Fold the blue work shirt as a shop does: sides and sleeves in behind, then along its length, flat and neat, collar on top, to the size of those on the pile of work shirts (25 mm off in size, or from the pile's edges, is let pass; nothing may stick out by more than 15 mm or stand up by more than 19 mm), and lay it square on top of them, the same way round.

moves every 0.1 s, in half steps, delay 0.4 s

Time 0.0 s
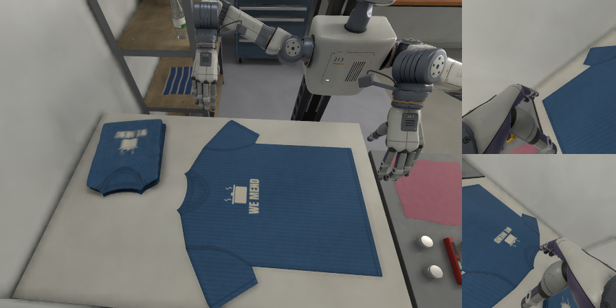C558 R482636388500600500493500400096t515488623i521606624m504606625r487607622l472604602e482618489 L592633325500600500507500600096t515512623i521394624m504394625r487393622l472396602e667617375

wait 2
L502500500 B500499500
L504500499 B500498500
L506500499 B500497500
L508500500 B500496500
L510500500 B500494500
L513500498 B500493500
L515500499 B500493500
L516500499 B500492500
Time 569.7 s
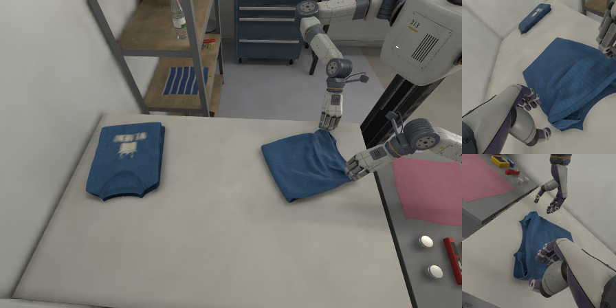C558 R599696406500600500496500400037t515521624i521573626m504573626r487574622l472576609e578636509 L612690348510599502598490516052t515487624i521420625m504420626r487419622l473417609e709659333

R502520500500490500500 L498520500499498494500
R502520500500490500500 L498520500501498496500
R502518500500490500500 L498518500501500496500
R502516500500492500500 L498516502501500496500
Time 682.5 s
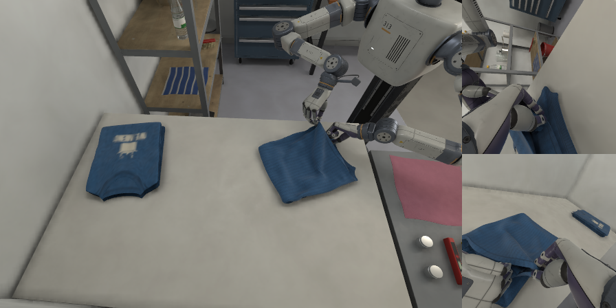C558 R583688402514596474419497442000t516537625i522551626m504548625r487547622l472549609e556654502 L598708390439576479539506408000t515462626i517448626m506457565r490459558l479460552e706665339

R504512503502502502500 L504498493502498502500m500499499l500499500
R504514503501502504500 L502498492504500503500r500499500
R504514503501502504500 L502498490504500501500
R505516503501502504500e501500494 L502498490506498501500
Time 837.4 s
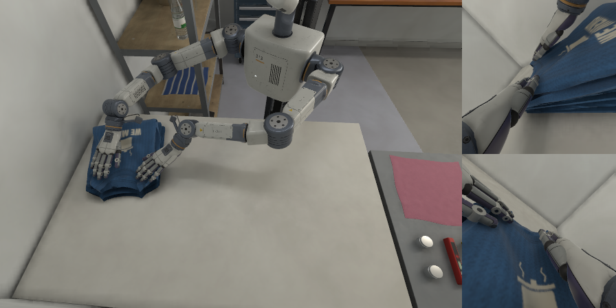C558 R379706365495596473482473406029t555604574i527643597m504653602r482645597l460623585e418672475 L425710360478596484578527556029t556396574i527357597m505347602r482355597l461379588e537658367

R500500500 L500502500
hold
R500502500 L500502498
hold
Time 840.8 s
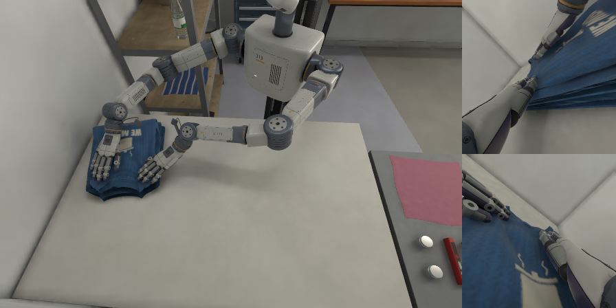C558 R376710364495596473482472406029t555604574i527643597m504653602r482645597l460623585e419674473 L425713360477596483578529556029t551395575i526356597m504346601r482355597l461379588e536661367

R494502499 Li500503502
R496502497 Lt499500501
Lt500500501m500503504
Lt498499500i500502502
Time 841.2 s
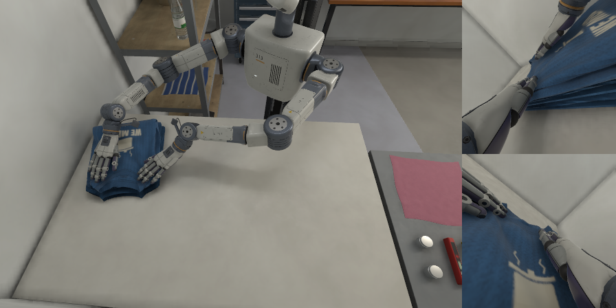C558 R374710364495596473482472406029t555604574i527643597m505653602r482645597l460623585e420674471 L425713360477596483578529556028t551395574i526356597m504347602r482355597l461379588e537661367

Lt500500499
Lt500500499i500502503
Lt501500500r500501501
Lt500500501i500502503
Lt499500501r500501500l500501501
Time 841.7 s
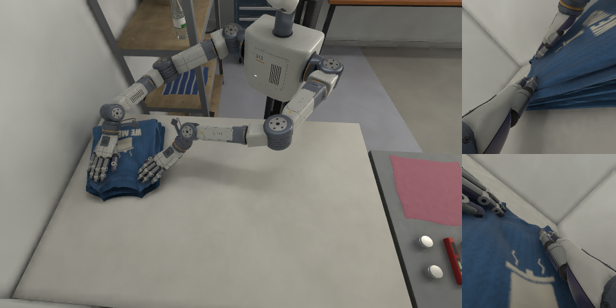C558 R374710364495596473482472406029t555604574i527643597m505653602r482645597l460623585e420674470 L425713360477596483578529556028t551395574i527357597m504347602r482355597l461379588e537661367

Lt499501501m501503504l500498497
Li500501502
R498504500498500500500
R496506497496500501500 Lr500500501
R497510495494500501500 Li500500499m500503503
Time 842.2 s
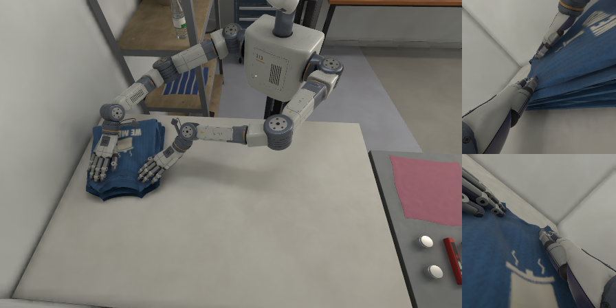C558 R374710364495596473482472406029t555604574i527643597m505653602r482645597l460623585e420674470 L425713360477596483578529556028t551395574i527357597m504347602r482356598l461380589e537661367

R499512496492500500500 Ll499498497
R497516495489500502500 Lr500499500
R497516493489500502500 Lt500499500i500500499
R497516493489500502500 Lm500502503
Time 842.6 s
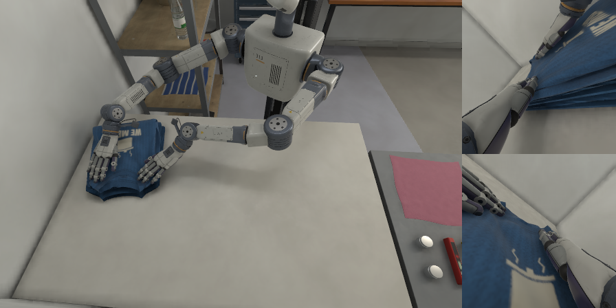C558 R373711363494595471482470406029t555604574i527643597m505653602r482645597l460623585e420674470 L425713360476596483578529556029t551396575i527357597m505347602r482355597l461379588e537661367

R497514493489500502500 Li501500498
R497512495492500500500 L500506500t500500499i501500498
R496510497494500501500 Li501500497m500501501r500501500
R496508497 Li501499496m500500499
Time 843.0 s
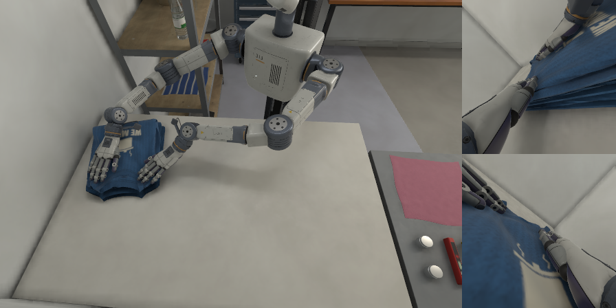C558 R373714362493592462483462409029t555604574i527643597m505653602r482645597l460623585e421679472 L425713360476596483578529556028t551395574i526357598m504347602r482354597l461380588e537661367

R498508498498502500500 Li501498495
Lt499500501i500500498m500503502
Lt498500501
R498502500 Li499502504r500500501
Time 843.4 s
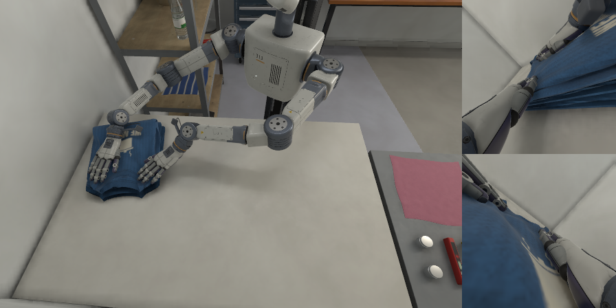C558 R373715361492590457483457411029t555604574i527644597m505653602r482645597l460623585e421681472 L425713360477596483578529556028t551395574i527357597m504346602r482355598l461380588e537661367

L500504500t499500501i500501503m500503504
R498506500 L500506500i500502504
R498512500r500499500 Li500502503r500501501
R498514500t500501500m499500500 Lt501500500i500501503
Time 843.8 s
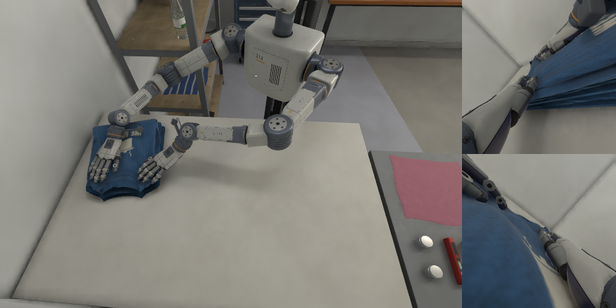C558 R373716361492590457482456412030t555604574i527644596m505653602r482645597l460623585e422682472 L425713360477596484578528556029t550395574i527356594m504346601r482355597l461380588e536661367

R498512500i500499501 Lm500504504
R498512500
R498514500t501500500l500500499 Li500500501
Rt500499500r500499501 Lm500503504
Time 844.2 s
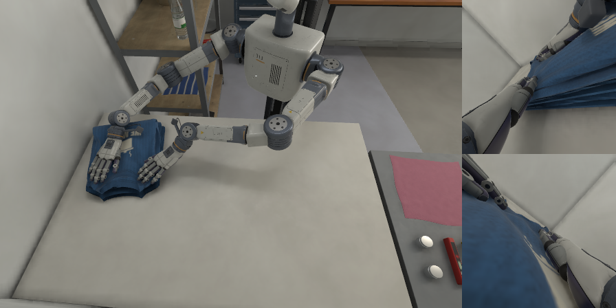C558 R373716361492590457483456412030t555604574i527644596m505654602r482645597l460623585e422682472 L425713360477596483578528556028t551395574i527356596m504346601r482355597l461379588e536661367

R498516500i500499502r500499502 Li500500499
Rt498500501l500500499 L498506498
R498516500i499498503l500500498 Li500499498
R498518500i500498502m500498502l500500498 Li500499499
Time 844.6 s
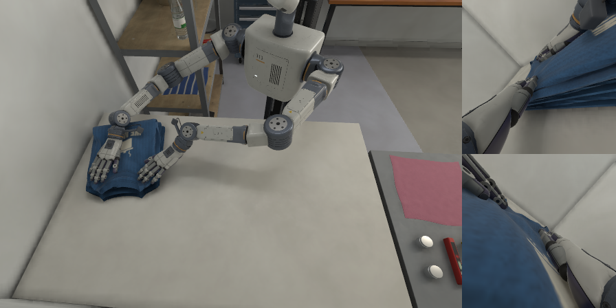C558 R373717361492590456483455412030t557604574i527644596m504654601r482645596l460622586e422683472 L425713360477596483578529556028t552395574i527356597m504347602r482355597l460379588e537661367

Ri500499501l499504493 Lt500501500i500499498
Rl499505491 Li500499497
Rm499499502l499506489 Li500499497
Rt501500500i499500499l500501498 Li500499497
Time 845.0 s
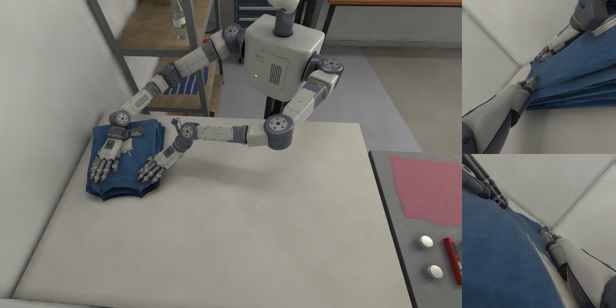C558 R373717361491589456483455412030t555604574i527644596m504654601r482645597l461620589e422683472 L425713360477596483578529556028t552395574i527357597m504347602r482355597l460379588e537661367

Ri499500499l500499503 Li500499496
Rt501500500i499500498m499498502r500499502 Li500498494l500501501
Rt501499500i500500498l500498503 Li500498494l500498497
Rt502499501i500500497 L498508500i500501500
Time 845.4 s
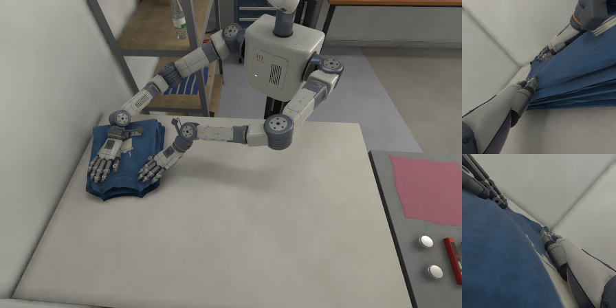C558 R373717361492589456483455412029t555604574i527644597m505654601r482645597l460625580e422683472 L425713360477596483578529556029t552396574i527356597m504347602r482355597l460379588e537661367

Ri500501496r500500499 Li500502504
Rt502499501i500501496
Rt501499500i500499499m500498502r500501498 Li500502504
Rt500500501i500499502r500501499 Li500502503
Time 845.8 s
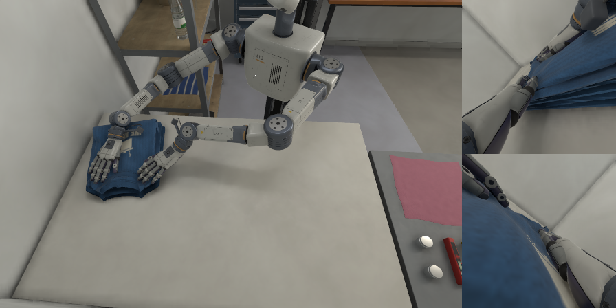C558 R373717361492589456483455413030t557604574i527644596m504654602r482645598l460623585e422683472 L425713360477596483578529556030t552396574i527354591m504347602r482355597l461380589e536661367

Ri500501500 Li500501502
Rt498501501i501501501r500501498 Lm501503503
Ri500498504m499497503r500501498
Rr500501497 L498506498
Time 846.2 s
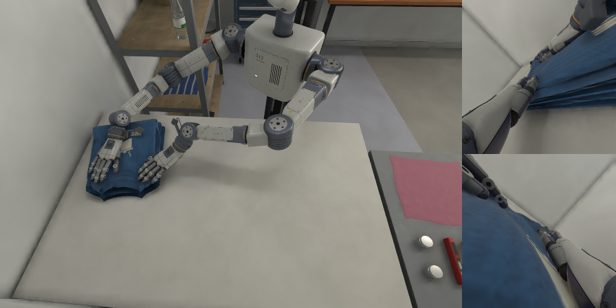C558 R373717361491589456482455412031t559603574i527645593m504654601r483645598l460623585e422683472 L425713360477596483578529556029t552396574i527357596m504347602r482355597l461379588e536661367

R500510500504500499500t498500500r499501497 L498500498
R500504500i500498502r499501496 L498494498i500501502
R500496498506502499500i500498502r499502495 L500490500t500499500m500503503
R502488498r500502494 L500484500t502500500
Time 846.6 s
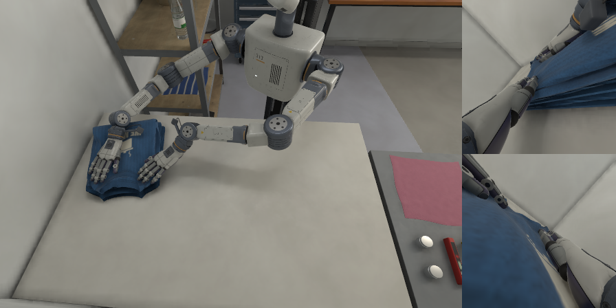C558 R373717361492589456482455412030t556604574i527645595m504653601r483645598l460623585e422683472 L425713360477596483578529556029t552396574i527356596m505347602r482355597l461379588e536661367

R502480500506502499500i500499502r500499501 L500480500t503500500i500499498m500501501
R504476501506504499500r501498504 L500476500i500498497m500498499
R504470501506504499500i500501500m500501500 L502474500i500499498m500497497
R504470501506504499500m501502499 L502474500t501500500i500501500
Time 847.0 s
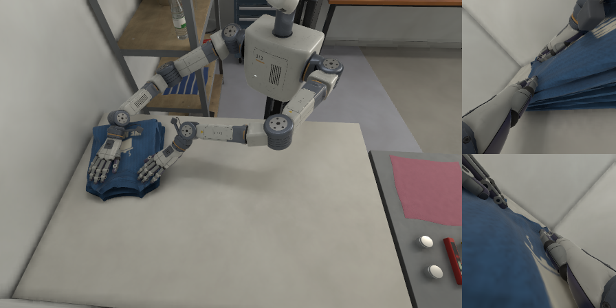C558 R373715361492591458482458411029t554604574i527643597m504653602r482646594l460623585e422682472 L425712360478596484578528556027t552395574i527357598m505349604r482355598l461379588e537660367

R502472502506508499500i500501498m501501498 L502472500502498500500i500501501
R504472503504512499500i500502497m500501498r500500501 L504470501504498499500t499500500m499501500l500501501
R503474505502522498500i500502498m500502497 L507472504509496498500m499501500l499498497e503480495
R505474507500530500500m500503497 L511470508513492498500t500500501m500496495
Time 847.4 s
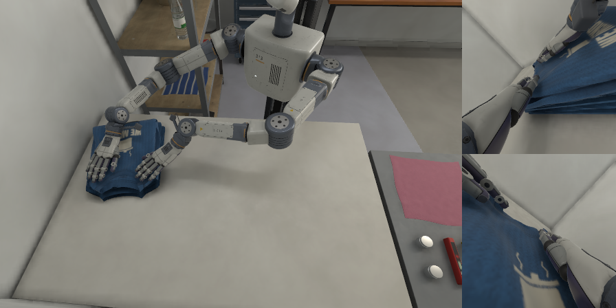C558 R374709361491593463479462410029t554604574i527643598m504653603r483645597l460623585e420677473 L425706360478596484578527556028t556396574i527356596m505349605r482355598l461379588e537657367

R504474509500534500500 L516468513516490499500t501500500
R504474509500536500500i500501498e494484511 L523470519517490497500
R504476511500536500500i500500499m500501498e495484505 L528472522517490497500t501500500
R504478511500536500500i500499501m500500499e498492498 L529474526517490497500m500497496
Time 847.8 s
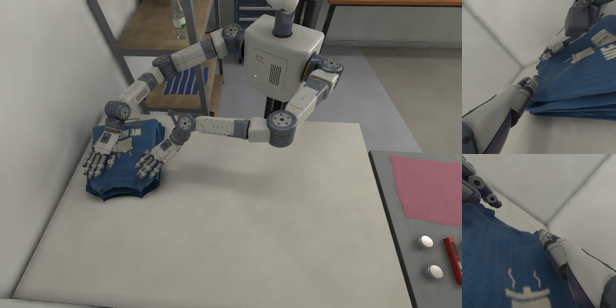C558 R374704363486593467465464413029t554604574i527644597m504652604r483645598l460623585e418673476 L427699361479597489576523561026t555396574i527357597m504352608r482355598l461380589e538653366

R504480511500534500500m500499500 L531476529515490497500m500501500
R504484511500532500500 L532480531513492497500
R502488513500528500500 L534482533513492498500t499500500m500496495
R502490513500526500500 L532484531513494498500e518486489
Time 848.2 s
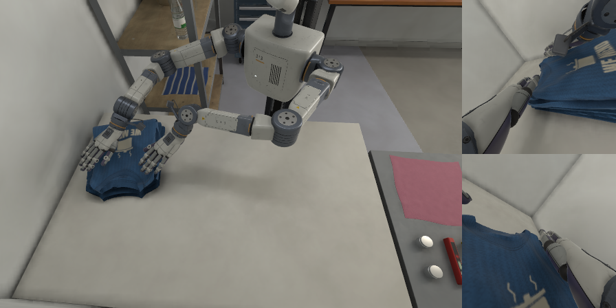C558 R374699365479593471446464424030t555604574i527644596m504654601r483645598l460623585e417671478 L432694365480598499572515568028t557396574i527357597m505349606r482355598l460379588e540651364

R502492513500524500500 L531486529511494498500
R502494511500522500500 L527488526509494498500
R502496509502518500500 L526490524509496498500m500501500
R503498507502514500500 L522492523509496498500m500497496
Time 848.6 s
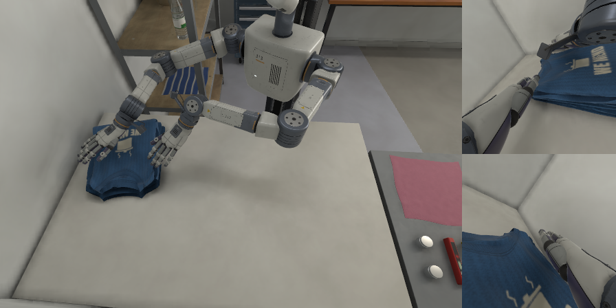C558 R375696368473593476430464439029t555604574i527643597m504653602r483645598l460623585e417671477 L439689373481598507567508574027t556396574i527357597m505351608r482355598l460379588e544649362

R500500508500514500500 L520494520508496500500
R500500508500512500500 L517496518506498499500
L510498510
R500500500502502500500 Ll500501501
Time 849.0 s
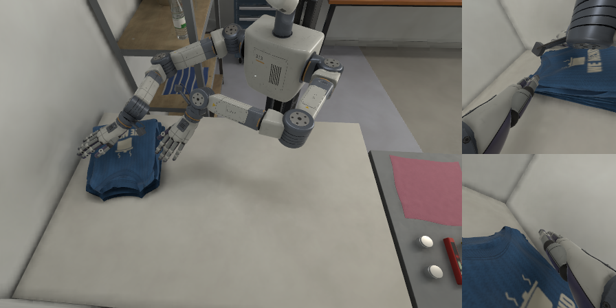C558 R375694370469593481421464451029t555604574i527643597m504653602r483645598l460623585e418671474 L445686379482597514564501577027t556396574i527357597m505352608r482355598l460379588e547647360

Ll500498497
hold
R500500502
R498500510500504500500
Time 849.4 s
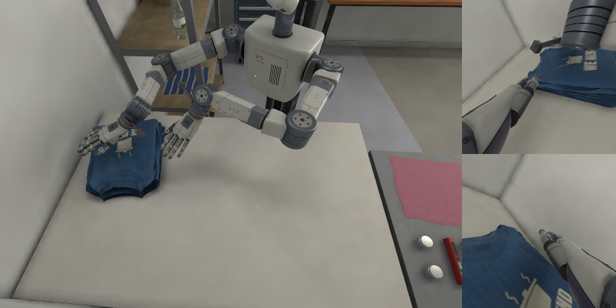C558 R375694371468593483418464456029t555604574i527643597m504653602r483645598l460623585e418671473 L448686382482597516563499577028t556396574i527357597m505350606r482355598l460379588e549647359

R494500517500508500500
R493502525498512502500
R492500529498514502500
R491500535500518502500
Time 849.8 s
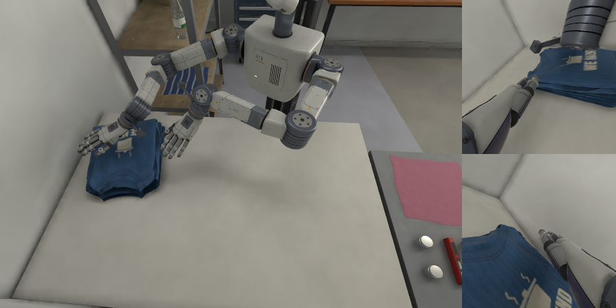C558 R375694372468593484418464456029t555604574i527643597m504653602r483645598l460623585e418671473 L448686382482597516563499577028t556396574i527357597m505350606r482355598l461379588e549647359

R490500541499520504500e494496517 Lm500501500
R488502549499524504500 Lm500497496
R488502551499524504500
R486504550499522504500
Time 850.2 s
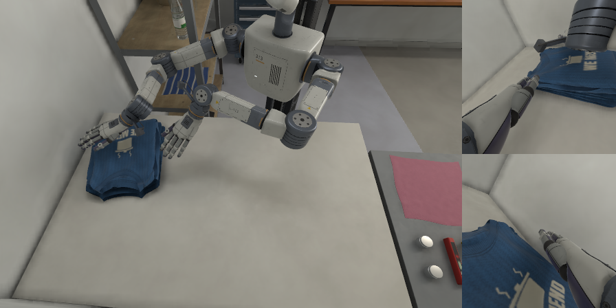C558 R373694377466593485414463464029t555604574i527643597m504653602r483645598l460623585e418672476 L448686382482597516563499577028t556396574i527357597m505350606r482355598l461379588e549647359

R486508548500520502500
R489514543500516502500
R490518541501514504500
R491520533502510502500
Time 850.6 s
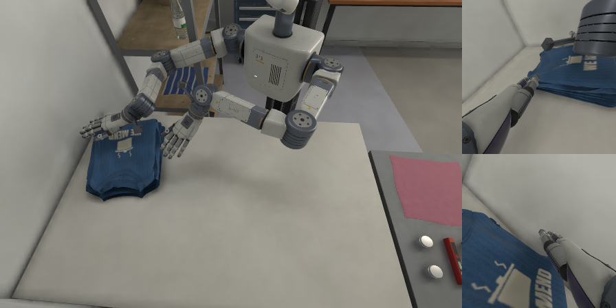C558 R370695390460591492411459482029t555604574i527643597m504653602r483645598l460623585e416672481 L448686382482597516563499577028t556396574i527357597m505350607r482355598l461379588e549647359

R494520527500508502500
R495518524500508502500
R496514518500506502500
R496508509 Ll500501501
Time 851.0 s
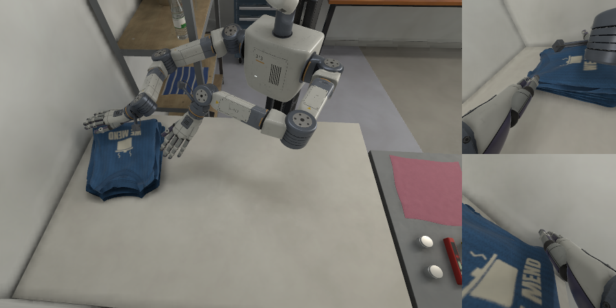C558 R368698398458590496410457491029t555604574i527643597m504653602r483645598l460623585e416674486 L448686382482597516563499577028t556396574i527357597m505350606r482355598l461379588e549647359

Ll499498497
R500500500
hold
hold
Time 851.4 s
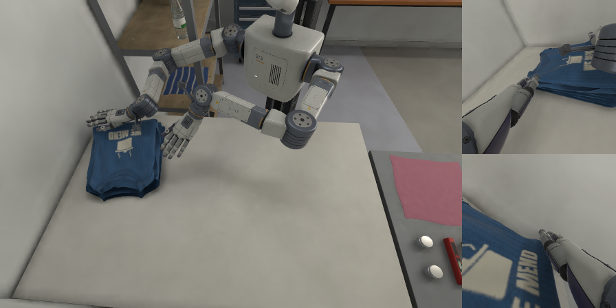C558 R367701402456590497410456495029t555604574i527643597m504653602r483645598l460623585e416675488 L448686382482597516563499577028t556396574i527357597m505350606r482355598l461379588e549647359

hold
R500502500
R500504500
R502508502
R502510502
R501512504500500498500
R502512502
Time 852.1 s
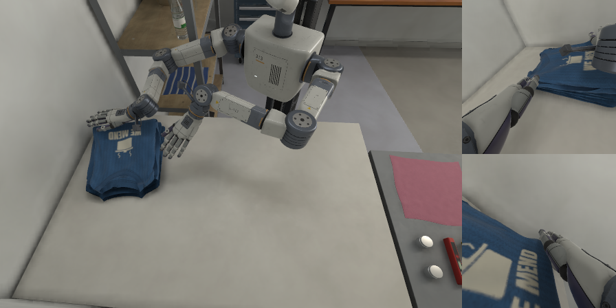C558 R367701402456590497410456495029t555604574i527643597m504653602r483645598l460623585e416675488 L448686382482597516563499577028t556396574i527357597m505350606r482355598l460379588e549647359

R502510502
R502510502e500498502
R500512502e500496502
R500510502
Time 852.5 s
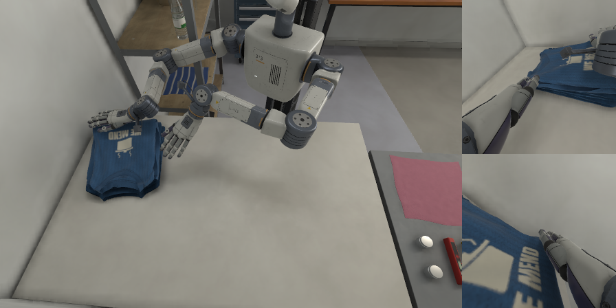C558 R367703403457590497410457495029t555604574i527643597m504653602r483645598l460623585e416676489 L448686382482597516563499577028t556396574i527357597m505350606r482355598l460379588e549647359

R502512502
R502512502 Ll500501501
R502510502 Ll500498497
R502510502502500498500
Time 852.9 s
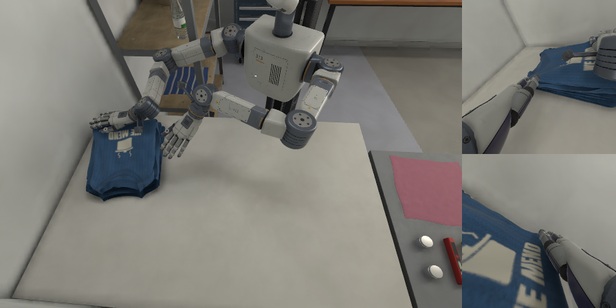C558 R367706403457590497410457495029t555604574i527643597m504653602r483645598l460623585e416676490 L448686382482597516563499577028t556396574i527357597m505350606r482355598l460379588e549647359

R502512502
R502512502
R502512502
R500510502500498500500
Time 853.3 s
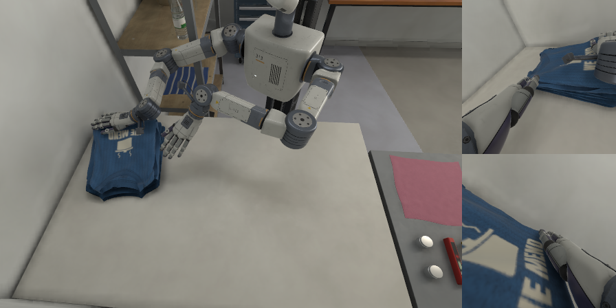C558 R368708404457590497410457495029t555604574i527643597m504653602r483645598l460623585e416677490 L448686382482597516563499577028t556396574i527357597m505350606r482355598l461380589e549647359

R499510504
R501510504
R502512502
R502512502
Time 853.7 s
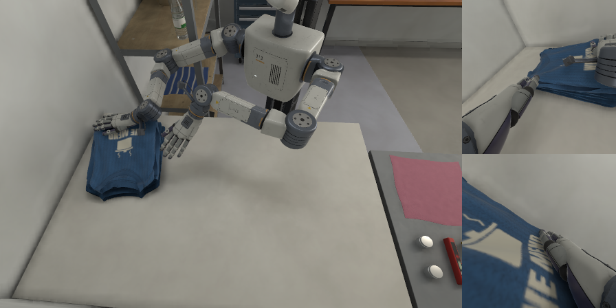C558 R368710404458591498410458495029t555604574i527643597m504653602r483645598l460623585e416677490 L448686382482597516563499577028t556396574i527357597m505350606r482355598l461379588e549647359

R502510502
hold
R500502500
hold
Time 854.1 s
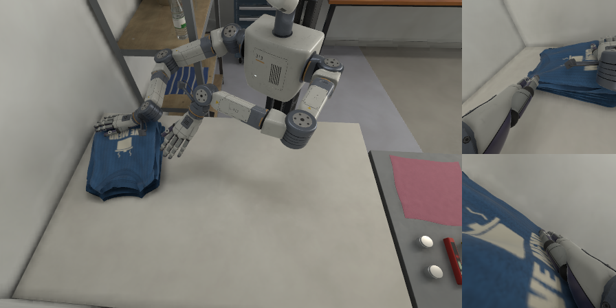C558 R368713405458591498410458494029t555604574i527644597m504653602r483645598l460623585e417678491 L448686382482597516563499577028t556396574i527357597m505350606r482355598l461379588e549647359

hold
R500504500
R500510500
R500514500
R500514500t501501500
R500514500 Ll500501501
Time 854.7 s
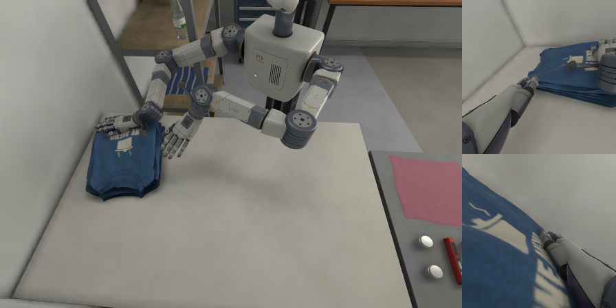C558 R368714405458591498410458494029t555604574i527644597m504653602r483645598l460623585e417679492 L448686382482597516563499577028t556396574i527357597m505350606r482355598l461379588e549647359

R500514500t501500500m500500501 Ll499498497
R500514500500500498500i500498502
R500514500
R500516500t501499501
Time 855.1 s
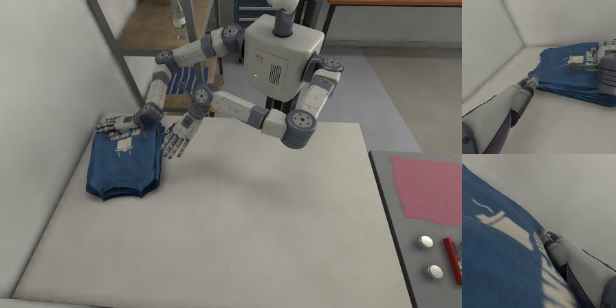C558 R368716405457590498410457494030t555604574i527644596m504653601r483645598l460623585e417679492 L448686382482597516563499577028t556396574i527357597m505350606r482355598l461379588e549647359

R500516500i500497503m500498503
R500518502
Rm500497503 Ll500498497
R500520500t501499502i499497504m500498502
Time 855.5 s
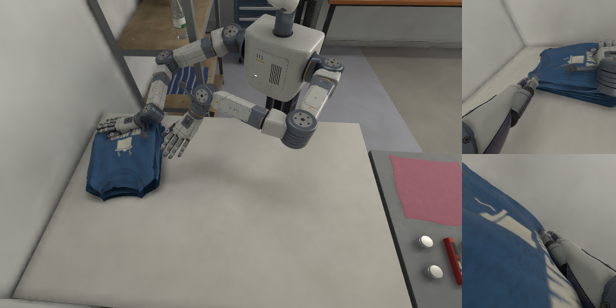C558 R368717405457590497410457494030t555604573i527645595m504655600r483645598l460623585e417680492 L448686382482597516563499577028t556396574i527357597m505350606r482355598l460380588e549647359

Ri499496504m500498502
Ri499496505m500497503
R500520502t501498502m500496504 Lm500501500
Ri500496505 Lm500497496
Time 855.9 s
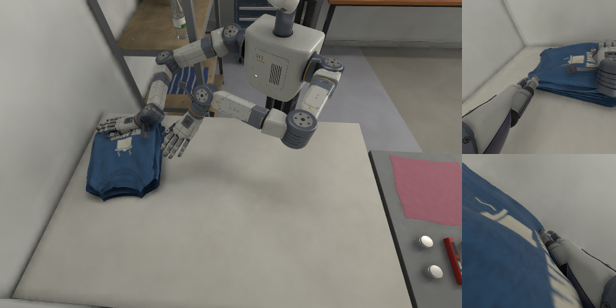C558 R368717405457590497410457495030t555604573i527644595m505655601r483645598l460623585e417680492 L448686382482597516563499577028t556396574i527357597m505350606r482355598l460379588e549647359

R500522502i500495506
Rt501498502m499497503
Rt501498503i499495506
hold
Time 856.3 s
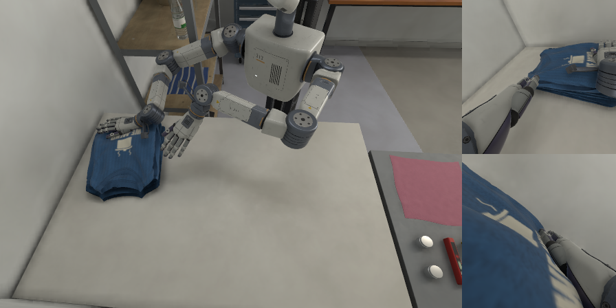C558 R368717405457590496410457495030t555604574i527645595m505653602r483645598l460623585e417680492 L448686382482597516563499577027t556396574i527357597m505351608r482355598l461380588e549647359

Ri499494506m499498503
R498502500502500498500
R498498500503500496500t500498502
R500494500
R502480502503500496500t499500500
R502468500t498501500
R500464500t498502499i500499501m500501499
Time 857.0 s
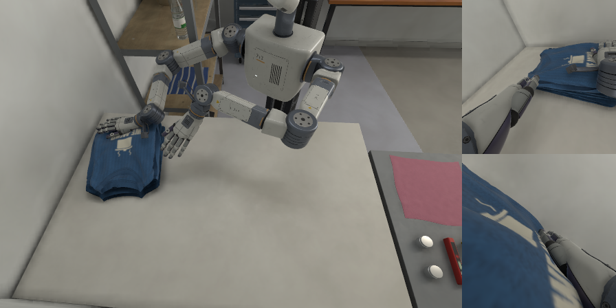C558 R368716405456590496410456495029t556603575i527643597m504653602r483645598l460623585e417680492 L448686382482597516563499577028t556396574i527357597m505350606r482355598l461380588e549647359

R499462494t500502499i500503497m500502498
R501462486502502498500t502501499i500504496
R504464472
R504466458t499500500
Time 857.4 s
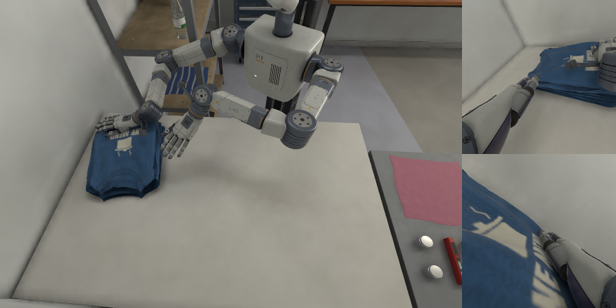C558 R368712405458591497409458494027t554603576i526639601m504651604r483645598l460623585e417679492 L448686382482597516563499577028t556396574i527357597m505350606r482355598l461379588e549647359

R505470446500502498500t501500500i500501499
R505474436t501500500e510484431
R506480430
R508484430500500500500
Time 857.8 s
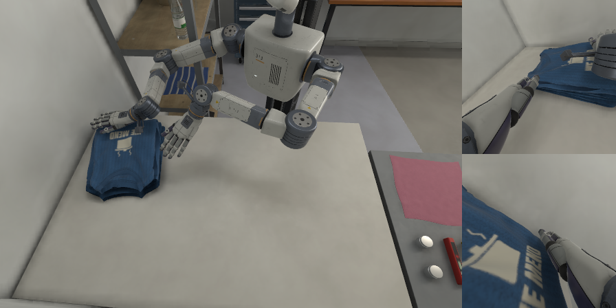C558 R369704402459591499409459494029t555604575i526643598m504653602r483645598l460623585e417676488 L448686382482597516563499577028t556396574i527357597m505350606r482355598l461379588e549647359

R508488432500502498500t501500500
R506492438
R507494446t499500500
R505498454t497501500
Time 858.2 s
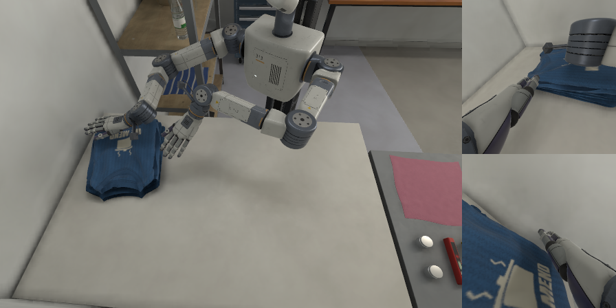C558 R370698387460592499408460495029t556604575i526643597m504653602r483645598l460623585e420673470 L448686382482597516563499577028t556396574i527357597m505350606r482355598l461379588e549647359

R503498466500500500500 Ll500501501
Rt499501500 Ll499498497
R501500496
hold
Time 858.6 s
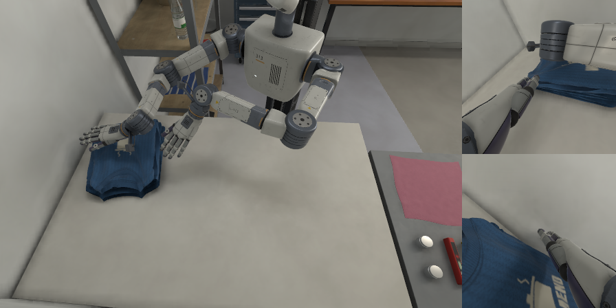C558 R371697375461592500408461496030t557603574i526643597m504653602r483645598l460623585e424672459 L448686382482597516563499577028t556396574i527357597m505350606r482355598l461379588e549647359

hold
Rt501500500 L502506498498500502500
Rt499500500 L506514501495502505500l500498497
L508520502492504509500
